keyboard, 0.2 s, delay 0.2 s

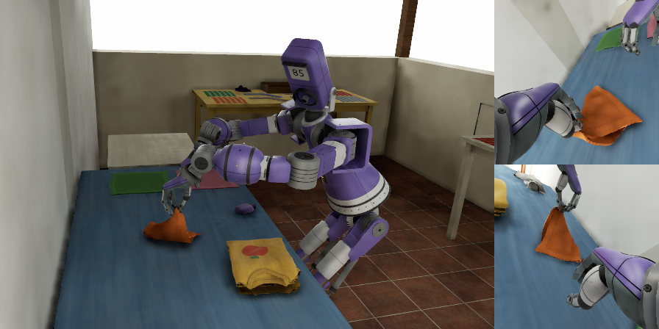R -179 642 1584, 0 100 -1, -64 -1 -77, 30, tips 15 25 124, 21 69 126, 4 69 125, -12 70 122. L -195 612 1307, 0 100 -1, 91 -1 -41, 0, tips 15 -43 122, 21 -57 125, 4 -59 125, -12 -54 122. Base. Camera 1560, 1 32 95, 100 -5 0

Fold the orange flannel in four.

R> d8 f6 s25 e2 x1 L> a1 f5 s11 x1
